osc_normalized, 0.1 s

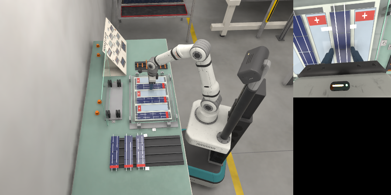R 503 -89 47, 5 2 -100, 36 -93 0, 55. Base. Camera 203 972 1322, 18 -58 -79, -95 -30 0

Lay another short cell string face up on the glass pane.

[-0.019, 0.091, 0.047, 0.000, 0.000, 0.078, -0.10, 0.000, 0.000, 0.000]
